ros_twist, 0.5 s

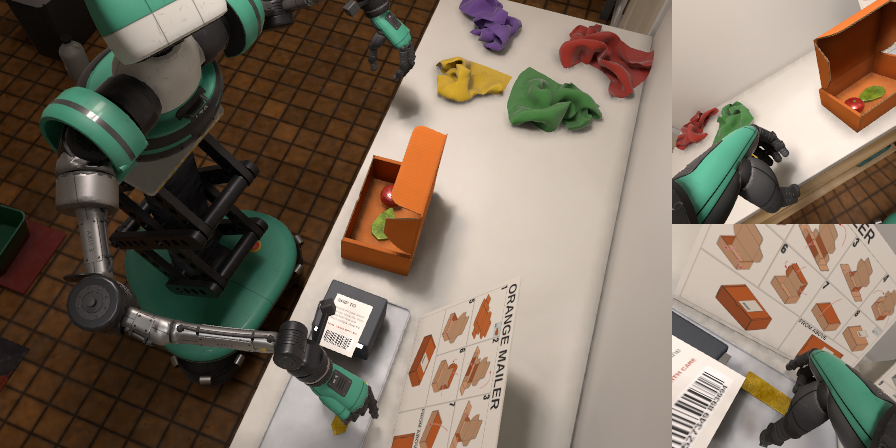R 653 -325 839, 0 0 -100, 100 4 0, 63, tips 15 -6 125, 15 101 125, 6 43 74, -10 41 66, -22 39 59. L 376 378 953, -6 -22 -97, -100 -6 7, 41, tips 15 -19 124, 21 -75 125, 4 -75 126, -13 -76 122, -28 -78 109. Base. Camera 815 -678 2073, -25 47 -84, 88 48 0

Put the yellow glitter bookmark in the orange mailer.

right_twist: {linear: {x: 0.000, y: 0.000, z: 0.000}, angular: {x: 0.00, y: 0.00, z: 0.00}}
right_gripper: {position: 0.065}
right_thumb: {thumb_x: 0.000, thumb_y: 0.008, thumb_z: 0.001}
right_index: {index_x: 0.000, index_y: -0.009, index_z: 0.001}
right_middle: {middle_x: 0.000, middle_y: 0.000, middle_z: 0.000}
right_ring: {ring_x: 0.000, ring_y: 0.000, ring_z: 0.000}
right_little: {little_x: 0.000, little_y: 0.000, little_z: 0.000}
left_twist: {linear: {x: 0.000, y: 0.000, z: 0.000}, angular: {x: 0.00, y: 0.00, z: 0.00}}
left_gripper: {position: 0.041}
left_thumb: {thumb_x: 0.000, thumb_y: 0.000, thumb_z: 0.000}
left_index: {index_x: 0.000, index_y: 0.000, index_z: 0.000}
left_middle: {middle_x: 0.000, middle_y: 0.000, middle_z: 0.000}
left_ring: {ring_x: 0.000, ring_y: 0.000, ring_z: 0.000}
left_little: {little_x: 0.000, little_y: 0.000, little_z: 0.000}
cmd_vel: {linear: {x: 0.000, y: 0.000}, angular: {z: 0.000}}
